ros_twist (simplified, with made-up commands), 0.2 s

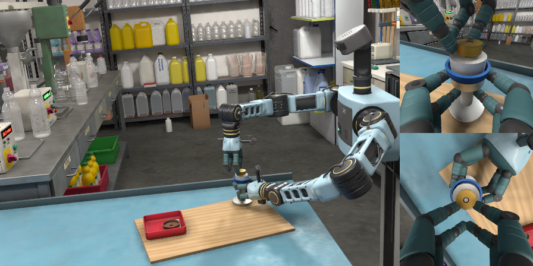R 541 50 144, 1 0 -100, 25 97 0, 17, tips 18 -16 129, 19 17 130, -19 5 126, -19 -5 126. L 516 60 76, 55 -81 -18, -83 -56 -1, 43, tips 19 32 130, 19 -28 130, -19 -15 131, -19 18 130. Base. Camera 582 1732 771, 4 -96 -27, -100 -2 -8

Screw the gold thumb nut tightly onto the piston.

right_twist: {linear: {x: 0.000, y: 0.000, z: 0.000}, angular: {x: 0.00, y: 0.00, z: 0.00}}
right_gripper: {position: 0.002}
right_thumb: {thumb_x: 0.000, thumb_y: -0.004, thumb_z: 0.005}
right_index: {index_x: 0.000, index_y: 0.004, index_z: 0.010}
right_middle: {middle_x: 0.000, middle_y: 0.005, middle_z: 0.006}
right_ring: {ring_x: 0.000, ring_y: -0.005, ring_z: 0.006}
left_twist: {linear: {x: 0.000, y: 0.000, z: 0.000}, angular: {x: 0.00, y: 0.00, z: 0.00}}
left_gripper: {position: 0.029}
left_thumb: {thumb_x: 0.000, thumb_y: 0.000, thumb_z: 0.000}
left_index: {index_x: 0.000, index_y: 0.000, index_z: 0.000}
left_middle: {middle_x: 0.000, middle_y: 0.000, middle_z: 0.000}
left_ring: {ring_x: 0.000, ring_y: 0.000, ring_z: 0.000}
cmd_vel: {linear: {x: 0.000, y: 0.000}, angular: {z: 0.00}}
